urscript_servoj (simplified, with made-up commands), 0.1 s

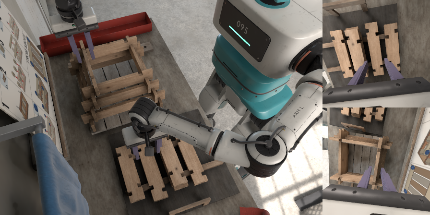R joints 113 34 -108 66 -70 93 -52, 569 -263 1056, 1 1 -100, 99 -14 0, 34. L joints 87 20 -94 78 89 -84 -42, 521 83 884, 0 0 -100, 98 -19 0, 62. Torso joints 363. Base. Camera 658 411 1709, -27 -47 -84, -87 49 1
right: servoj([1.9768, 0.5892, -1.8810, 1.1519, -1.2295, 1.6294, -0.9087])
right: rq_move(187)
left: servoj([1.5269, 0.3453, -1.6485, 1.3654, 1.5498, -1.4704, -0.7350])
left: rq_move(131)
set_torso([0.363])
set_base([0.000, 0.000, 0.0000])

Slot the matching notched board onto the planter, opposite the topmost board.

right: servoj([1.9764, 0.5886, -1.8810, 1.1505, -1.2294, 1.6296, -0.9093])
left: servoj([1.5057, 0.3419, -1.6553, 1.3568, 1.5346, -1.4529, -0.7388])
set_base([0.000, 0.000, 0.0001])
